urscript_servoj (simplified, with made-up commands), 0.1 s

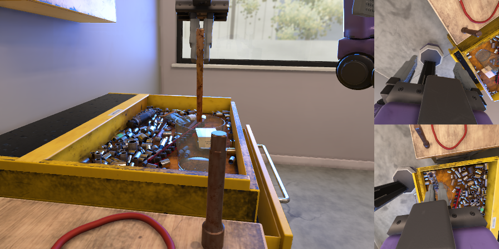R joints 164 0 -24 89 49 -87 -55, 516 -346 298, 18 23 -96, 79 -62 0, 11. L joints 142 -14 39 42 28 -123 79, 526 -27 351, 0 0 -100, 0 -100 0, 94. Torso joints 719. Camera 795 33 307, -53 -80 -30, -84 55 2
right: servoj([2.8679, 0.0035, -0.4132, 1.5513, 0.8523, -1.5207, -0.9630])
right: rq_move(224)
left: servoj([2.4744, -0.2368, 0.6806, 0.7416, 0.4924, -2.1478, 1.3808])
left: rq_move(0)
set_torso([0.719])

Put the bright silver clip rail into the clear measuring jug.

right: servoj([2.8230, 0.0090, -0.4367, 1.6816, 0.8296, -1.3341, -1.1311])
right: rq_move(255)
left: servoj([2.4743, -0.2367, 0.6804, 0.7426, 0.4915, -2.1462, 1.3799])
